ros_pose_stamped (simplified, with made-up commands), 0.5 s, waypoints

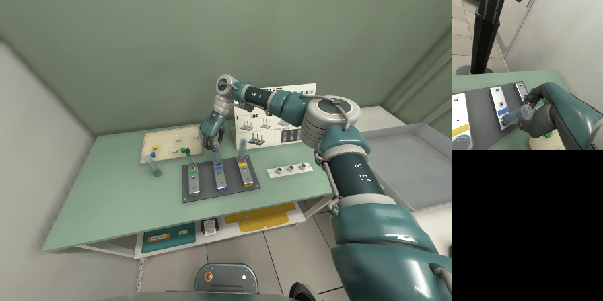R 539 50 1020, -1 -1 -100, -78 63 0, 24, tips 16 26 124, 24 66 126, 6 65 125, -10 43 56, -22 42 51. Base. Camera 132 0 1476, 64 1 -77, 2 -100 0
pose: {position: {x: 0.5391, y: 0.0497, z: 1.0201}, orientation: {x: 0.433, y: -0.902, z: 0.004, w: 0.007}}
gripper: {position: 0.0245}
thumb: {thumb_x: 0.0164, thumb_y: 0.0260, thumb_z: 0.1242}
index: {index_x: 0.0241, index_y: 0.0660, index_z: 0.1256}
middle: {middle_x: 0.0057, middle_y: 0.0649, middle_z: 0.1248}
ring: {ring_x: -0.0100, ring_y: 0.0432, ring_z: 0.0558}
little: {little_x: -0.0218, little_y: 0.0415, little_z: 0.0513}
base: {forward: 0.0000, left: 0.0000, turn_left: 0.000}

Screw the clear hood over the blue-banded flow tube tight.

pose: {position: {x: 0.5380, y: 0.0494, z: 1.0208}, orientation: {x: -0.031, y: -0.999, z: -0.001, w: 0.006}}
gripper: {position: 0.0258}
thumb: {thumb_x: 0.0166, thumb_y: 0.0248, thumb_z: 0.1243}
index: {index_x: 0.0242, index_y: 0.0674, index_z: 0.1258}
middle: {middle_x: 0.0057, middle_y: 0.0661, middle_z: 0.1250}
ring: {ring_x: -0.0104, ring_y: 0.0427, ring_z: 0.0559}
little: {little_x: -0.0211, little_y: 0.0406, little_z: 0.0521}
base: {forward: -0.0001, left: -0.0001, turn_left: 0.000}
